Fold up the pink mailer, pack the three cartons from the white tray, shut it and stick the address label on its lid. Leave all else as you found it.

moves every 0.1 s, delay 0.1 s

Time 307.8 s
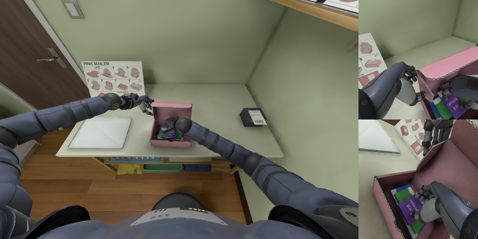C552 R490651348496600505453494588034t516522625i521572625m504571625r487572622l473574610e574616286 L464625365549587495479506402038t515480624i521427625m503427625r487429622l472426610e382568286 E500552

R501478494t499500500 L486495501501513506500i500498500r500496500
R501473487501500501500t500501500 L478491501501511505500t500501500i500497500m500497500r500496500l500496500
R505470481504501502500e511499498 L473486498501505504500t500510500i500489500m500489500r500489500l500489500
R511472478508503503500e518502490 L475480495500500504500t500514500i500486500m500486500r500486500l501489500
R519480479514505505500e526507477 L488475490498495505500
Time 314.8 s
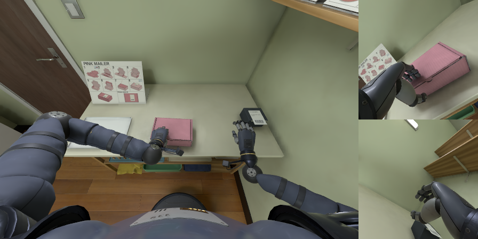C552 R577631338503549587503413549034t515522625i521572625m504571625r487572622l473574610e627597234 L483648330501597522494523403051t515484624i521419625m504418625r487420622l472418609e406578304 E500552

R540504505499502500500 L500501500i500501500
R540504505499502500500 L499491499t500501500
R540503506499503500500 L498479500t500495500i500505500m500503500r500504500l501505500
R539504505498503500500 L493474502500502499500i500505500m500505500r500505500l501506500
R539504504 L485476505501505499500i500505500m500505500r500505500e477476492
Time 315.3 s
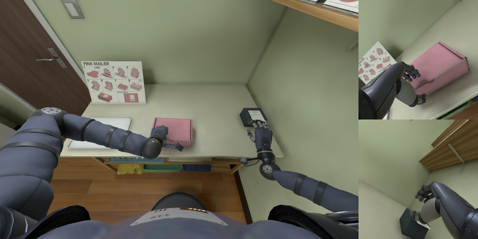C552 R599633341507551586505414550034t515522625i521572625m504571625r487572622l473574610e634585234 L482643330501598517493517402049t515484624i521422625m504418625r487421622l473420609e405574305 E500552

R540504505499502499500 L473479511502509500500m500505500
R540503505499502499500 L463482515502512500500m500505500
R539503505498502500500 L459484517502513499500t500495500i500503500m500501500
R536503505498502500500 L459484517503513499500t500499500i500501500m500502500e460474459
R523502503499502500500 L459485517503513499500i500499500
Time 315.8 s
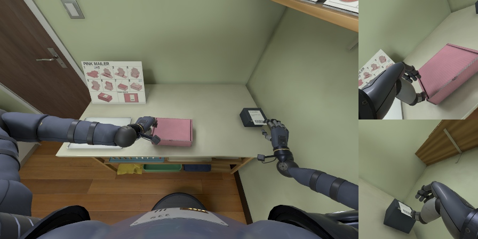C552 R621635344509553584507415553034t515522625i521572625m504571625r487572622l473574610e637578236 L465632337505598520475521406039t515479624i521427625m504424625r487425622l473423609e385560292 E500552

L460485517502513499500
L460485516502513499500i500499500
L462485516502512499500
L477490510501507499500e491494481
L493496504e497501493
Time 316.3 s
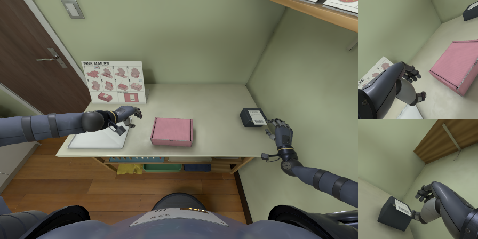C552 R625636344510554584507416553034t515522625i521572625m504571625r487572622l473574610e637577236 L445624346512597523454525415040t515480624i521425625m504426625r487425622l473423609e371550271 E500552

R501501500 Le500500500
hold
hold
hold
hold
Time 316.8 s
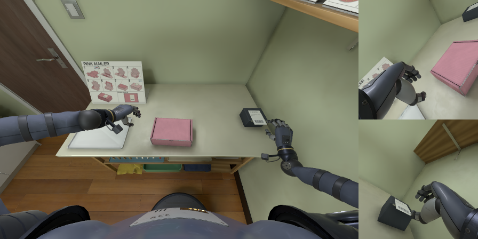C552 R625636344510554584507416553034t515522625i521572625m504571625r487572622l473574610e637577236 L444624347512597522454525415040t515480624i521425625m504426625r487425622l473423609e370550270 E500552

R499499500 L500500499
R498499499 L499500499
hold
hold
hold
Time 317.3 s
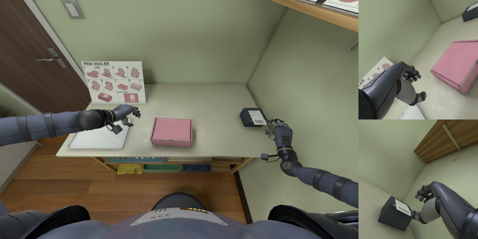C552 R624636344510554584507416553034t515522625i521572625m504571625r487572622l473574610e637577236 L444624346512597522454525415040t515480624i521425625m504426625r487425622l473423609e370550269 E500552

R503516508502499500500
R505531515503499500500
R503530518503499500500
R502519518
R500510518502500500500
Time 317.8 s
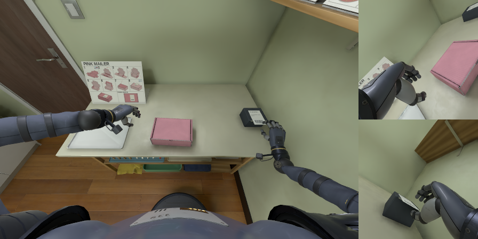C552 R625646350509550586506413550034t515522625i521572625m504571625r487572622l473574610e632590238 L444624346512597522454525415040t515480624i521425625m504426625r487425622l473423609e370550269 E500552

R499505518502500500500
R500504518502500499500
R500503517
R500502511
hold
